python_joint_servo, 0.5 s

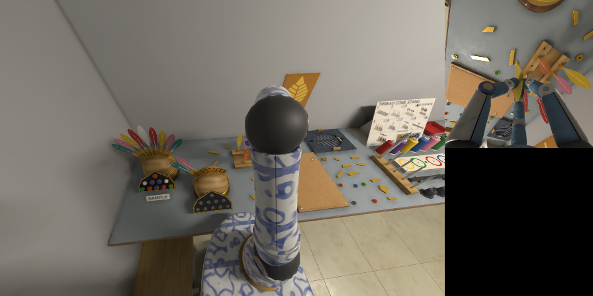R joints -26 20 -44 108 16 57 -26, 469 -85 1062, 1 -1 -100, 100 1 1, 0, tips 0 -7 145, 4 4 145, -5 3 145. Torso joints 587. Base. Camera 18 142 1610, 67 -7 -74, -11 -99 0
arm.servo_j([-0.448, 0.350, -0.776, 1.893, 0.280, 0.994, -0.454])
arm.gripper.move(0.000)
arm.move_thumb(0.000, -0.007, 0.145)
arm.move_index(0.004, 0.004, 0.145)
arm.move_middle(-0.005, 0.003, 0.145)
torso.move(0.587)
base.move(0.000, 0.000, 0.000)

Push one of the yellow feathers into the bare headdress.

arm.servo_j([-0.807, 0.037, -0.759, 2.050, -0.080, 1.059, 0.090])
arm.gripper.move(0.061)
arm.move_thumb(0.000, 0.031, 0.111)
arm.move_index(-0.036, -0.021, 0.088)
arm.move_middle(0.037, -0.022, 0.087)
